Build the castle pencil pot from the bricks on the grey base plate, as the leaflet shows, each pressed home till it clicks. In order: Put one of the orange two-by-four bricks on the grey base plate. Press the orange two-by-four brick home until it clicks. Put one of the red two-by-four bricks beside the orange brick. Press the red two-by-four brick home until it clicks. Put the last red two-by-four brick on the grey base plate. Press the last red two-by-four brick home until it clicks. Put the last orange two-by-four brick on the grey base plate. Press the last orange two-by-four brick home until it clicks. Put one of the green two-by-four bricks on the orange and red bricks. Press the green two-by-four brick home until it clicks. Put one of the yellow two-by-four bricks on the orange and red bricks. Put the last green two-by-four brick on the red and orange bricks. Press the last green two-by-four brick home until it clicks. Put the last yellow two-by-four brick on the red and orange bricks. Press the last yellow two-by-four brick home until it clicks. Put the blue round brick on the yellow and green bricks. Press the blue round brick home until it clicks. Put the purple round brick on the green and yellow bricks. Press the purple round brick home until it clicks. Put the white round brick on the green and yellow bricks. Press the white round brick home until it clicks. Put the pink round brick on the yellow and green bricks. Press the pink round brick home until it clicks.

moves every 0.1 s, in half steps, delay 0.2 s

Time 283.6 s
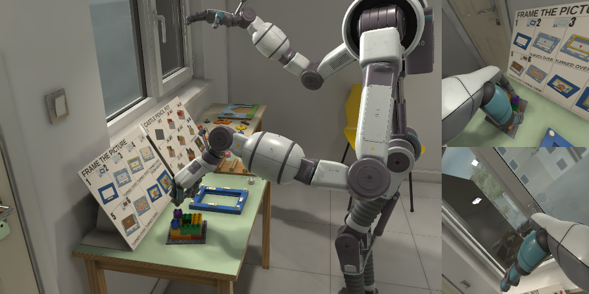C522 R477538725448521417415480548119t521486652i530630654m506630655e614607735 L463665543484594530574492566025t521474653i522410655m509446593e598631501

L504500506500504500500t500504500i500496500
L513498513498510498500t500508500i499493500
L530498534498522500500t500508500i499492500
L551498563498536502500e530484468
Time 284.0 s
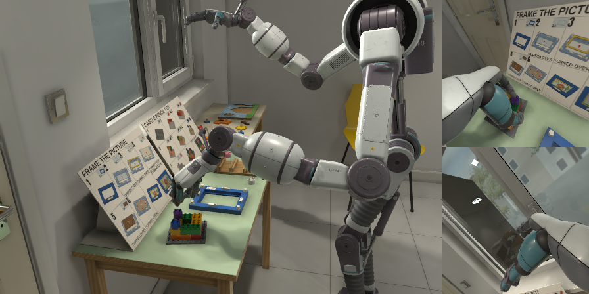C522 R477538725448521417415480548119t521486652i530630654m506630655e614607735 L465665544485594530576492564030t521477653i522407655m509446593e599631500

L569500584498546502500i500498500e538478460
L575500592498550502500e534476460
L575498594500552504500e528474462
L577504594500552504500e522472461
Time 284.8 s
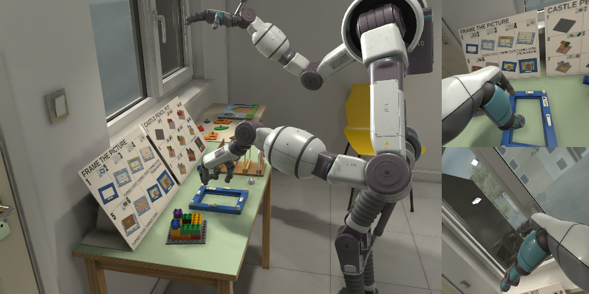C522 R477538725448521417415480548119t521486652i530630654m506630655e614607735 L494664578501595532600498504038t521482653i521402655m509446593e607622486

L575502592502552502500
L575504594504552502500
L573508594504552502500
L571520592504552502500
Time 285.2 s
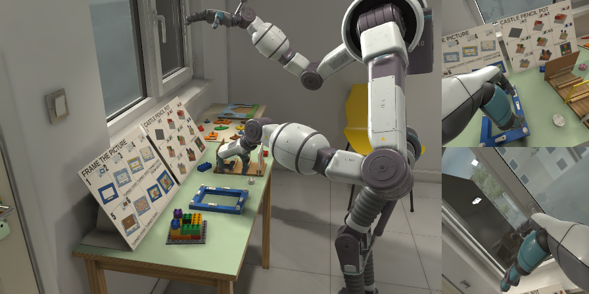C522 R477538725448521417415480548119t521486652i530630654m506630655e614607735 L510664597510595530595500468038t521482653i521402655m509446593e602617482

L560534579504548502500
L545554558506544502500
L528558535504532500500
L511544515504516500500
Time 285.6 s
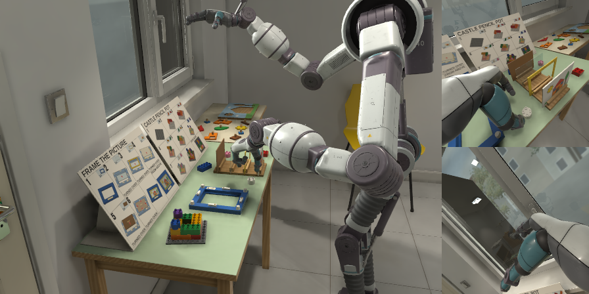C522 R477539725448521417415480548119t521486652i530630654m506630655e614607735 L524671613517595527579503438038t521482653i521402655m509446593e593615483

L502526504
L502514500
hold
L500502500
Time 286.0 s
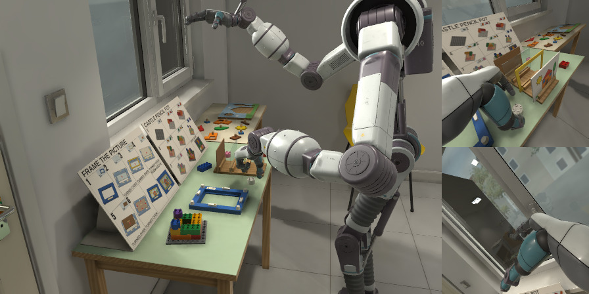C522 R477538725448521417415480548119t521486652i530630654m506630655e614607735 L525678615519594527574504433038t521482653i521402655m509446593e591615483

hold
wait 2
L498512498498502500500t500496500i500504500
L498522498t500492500i501507500
L498530500500502500500t500489500i501510500
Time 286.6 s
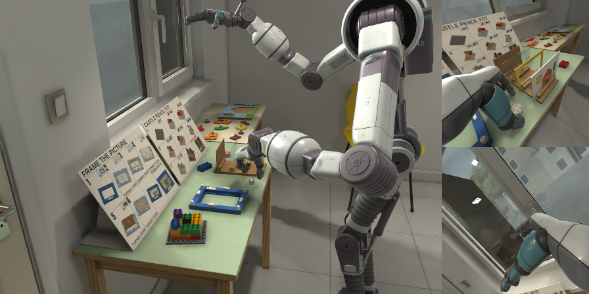C522 R477538725448521417415480548119t521486652i530630654m506630655e614607735 L525679615519594527574504433037t521482653i521402655m509446593e591615483

L498528500t500489500i501511500
L498524500t500490500i501511500
L500518500t500491500i501510500
Lt500497500i501505500
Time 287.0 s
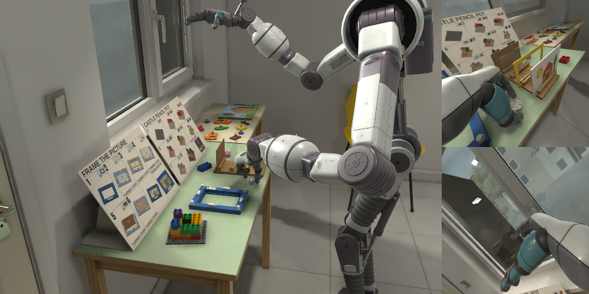C522 R477539725448521417415480548119t521486652i530630654m506630655e614607735 L525684615520594526573504432018t521469653i523415655m509446593e591616485

Lt500502500i500501500
L500502500t500497499i500506498m500500498
Lt501490498i501511497m500501496
Lt501487497i502513497
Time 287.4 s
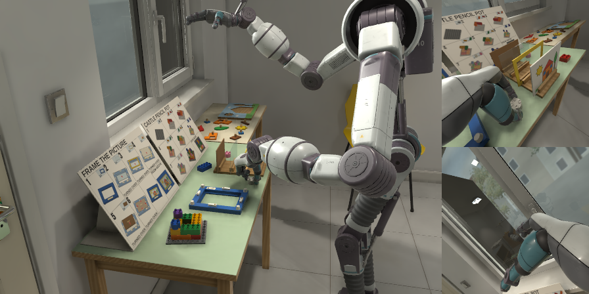C522 R477539725448521417415480548119t521486652i530630654m506630655e614607735 L525685615520594526573504432015t521468653i523418655m509446593e591616485

Lt501486497m500500496
Lt501485497i502513497m500500496
Lm500500496
Lm500500496
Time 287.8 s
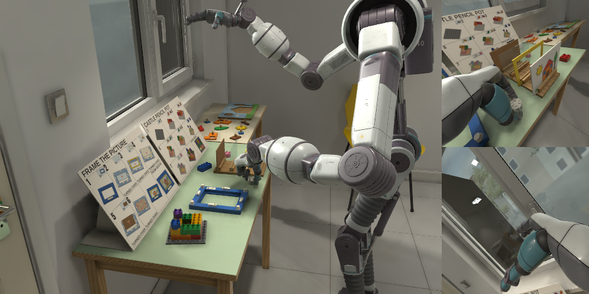C522 R477539725448521417415480548119t521486652i530630654m506630655e614607735 L525685615520594526573504432013t522467653i523420655m509446587e591616485

L500498500t501487496m500500496
L500480500500498500500
L498456494500492500500t501486496m500500496
L489426477500478500500
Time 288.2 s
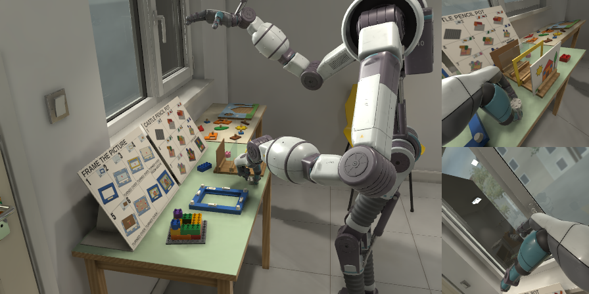C522 R477539725448521417415480548119t521486652i530630654m506630655e614607735 L525684615520594526574504432013t522466653i523420655m509446583e591616485

L477412451500462500500
L464420424500454500500m500498498
L455442404498452500500
L446466393498452500500
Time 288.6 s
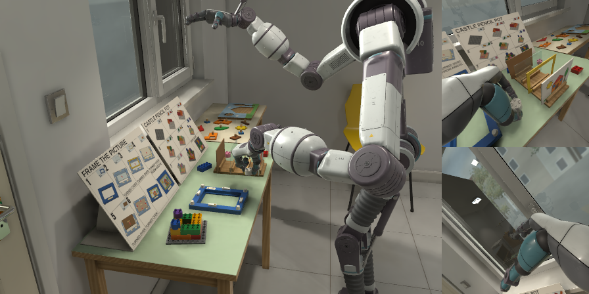C522 R477538725448521417415480548119t521486652i530630654m506630655e614607735 L520668606513594531587504451013t521466653i523420655m509446580e600614480

L442480389498452500500
L442490385498452500500
L442496385498450502500
L442500385498450502500
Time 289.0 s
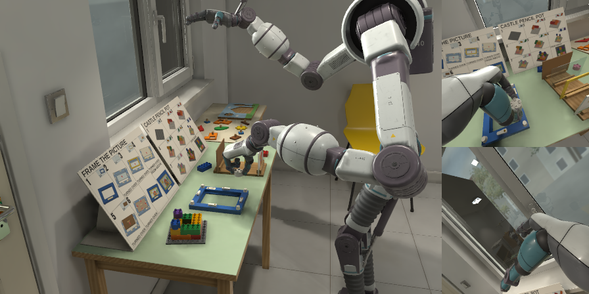C522 R477539725448521417415480548119t521486652i530630654m506630655e614607735 L507663583503594533598503482014t521466653i523420655m509444578e613614478

L442502385498450502500
L440502383498450500500
L440502385498450500500e514530533
L440500385496452500500
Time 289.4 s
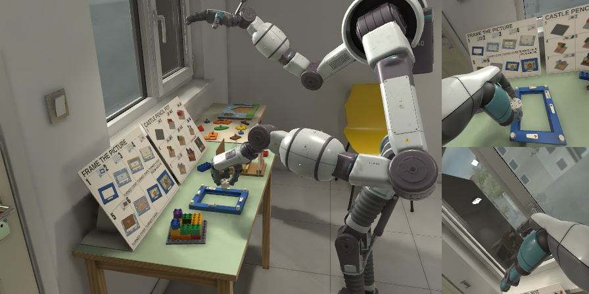C522 R477538725448521417415480548119t521486652i530630654m506630655e614607735 L494663560492594533598503517014t521466653i523420655m509444578e622620483

L442500387496452502500
L442504385498450500500
L444506389498450500500e474534539
L451518407498458500500e472530538
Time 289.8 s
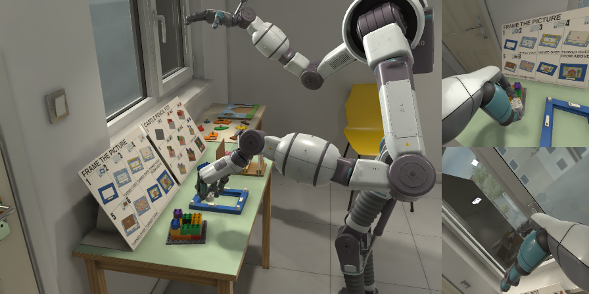C522 R477539725448521417415481548119t521486652i530630654m506630655e614607735 L481663537481594528587503549014t521466653i523420655m509444578e621626490

L464536430496466500500e478528537
L478538461496480500500e488520529
L491532486e497512516
L500520498498498502500e503506510
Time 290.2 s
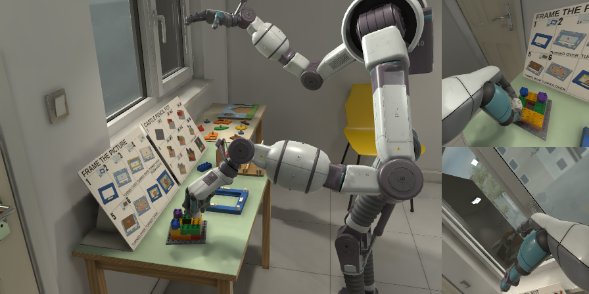C522 R477538725448521417415480548119t521486652i530630654m506630655e614607735 L473668522476594522573503568014t521466653i523420655m509444578e617631497

L500510502
hold
Lt502487497
hold
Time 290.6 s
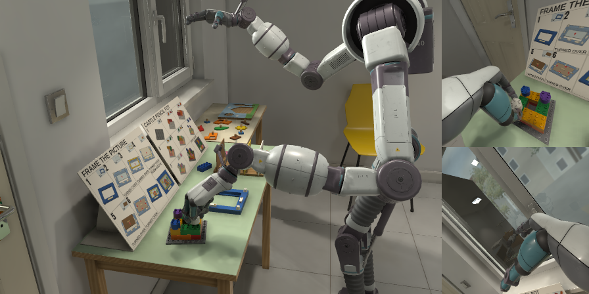C522 R477538725448521417415480548119t521486652i530630654m506630655e614607735 L473671522475594522573504569014t521466653i523420655m509444578e617632498

L500500500
hold
L502506498500498500500
L504512498500496500500
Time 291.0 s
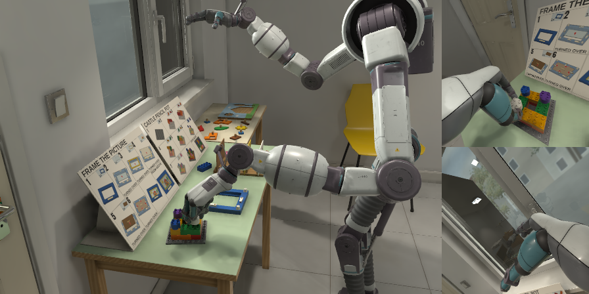C522 R477538725448521417415480548119t521486652i530630654m506630655e614607735 L473671522475594521573504569014t522466653i523420655m509444578e617632498

L504514498
L502514498
L500512498
L500510500
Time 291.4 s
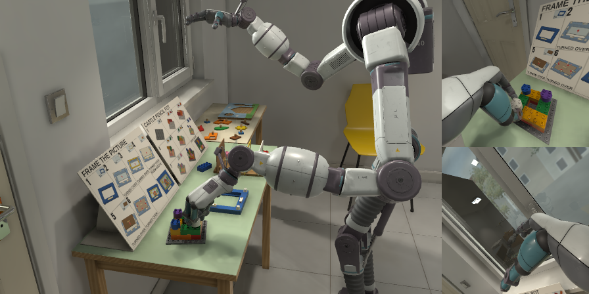C522 R477539725448521417415480548119t521486652i530630654m506630655e614607735 L473673521474594521571504570014t522466653i523420655m509444578e618633499

L500506502
L500508500
hold
hold
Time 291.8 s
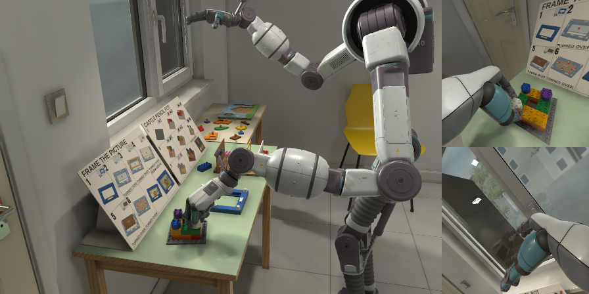C522 R477538725448521417415480548119t521486652i530630654m506630655e614607735 L473674521474594521571504570014t522466653i523420655m509444578e618633500

hold
L500504500t501493499i501507499
L500500500t500499500i500501500
Lt500501500i500499500
L498496502
L500486502t500501500i500499500
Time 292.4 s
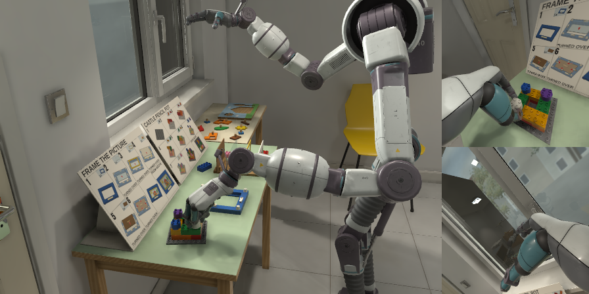C522 R477539725448521417415481548119t521486652i530630654m506630655e614607735 L473674521474594521571504570015t522467653i523419655m509444578e618633500

L500474502t500501500
L502466500500500498500t500505500i499495500m500500501
L504466504502502496500t500507500i499491499m500501506e493488482
L515476513508504494500t500505500i499493499m500500507e497486480
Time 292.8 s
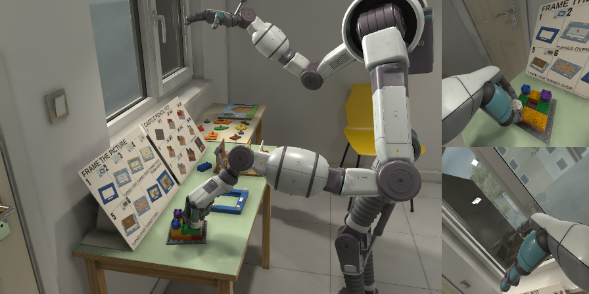C522 R477538725448521417415480548119t521486652i530630654m506630655e614607735 L473671521475594521571504570018t522469653i523417655m509444578e618633499

L525490521511506489500t500502500m500500507
L527500521511506487500m500500507
L521506517509504489500m500501506
L510516507m500501505
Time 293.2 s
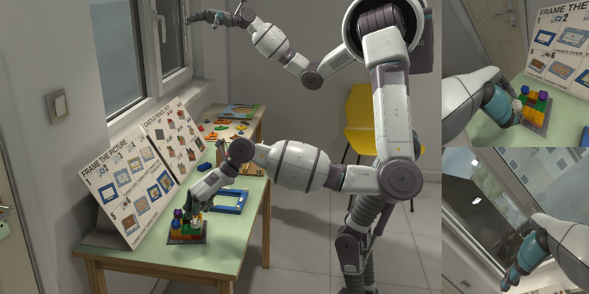C522 R477539725448521417415481548119t521486652i530630654m506630655e614607735 L477667524480594526573496568027t522474653i522410654m509444586e618630495

L504520502i500501500m500500502
L500524500m500500502
L500526500
L500532502i500499501
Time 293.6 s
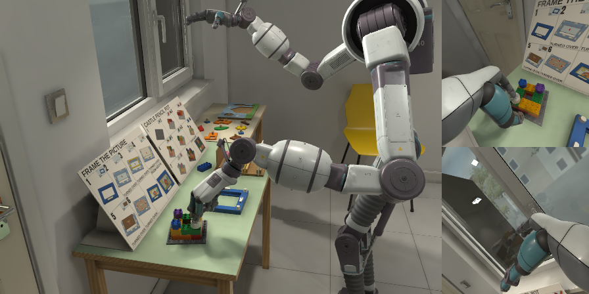C522 R477538725448521417415480548119t521486652i530630654m506630655e614607735 L479669526484594529574492567026t522474653i522410654m509445592e619631496

L502536502
L502536504
L502532504i499496501
L502516504i498495502
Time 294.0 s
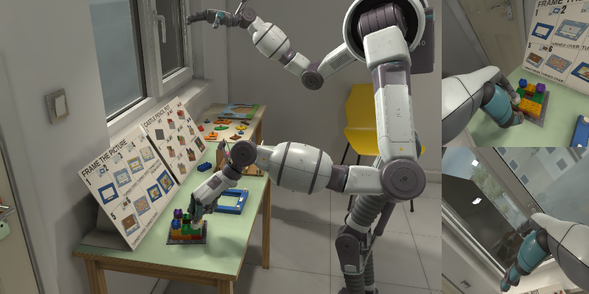C522 R478538725448521417415480548119t521486652i530630654m506630655e614607735 L479670525481594528574495567024t522474653i523413654m509446593e619631497

L502496504
L500478504i498495501e489490487
L498468502
L498472500i500500499
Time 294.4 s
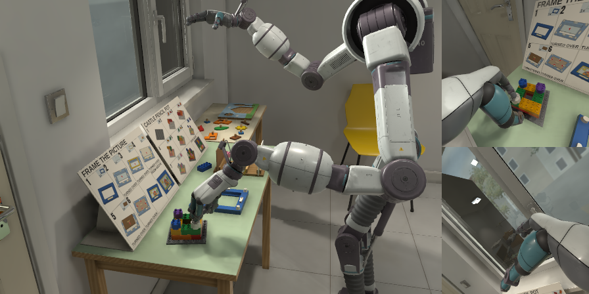C522 R477539725448521417415481548119t521486652i530630654m506630655e614607735 L480670526483594528574493567026t522474653i522410655m509445593e619631496

Li500502499
Li500502500
L500500500
L498498500500502500500t500503500i500498500
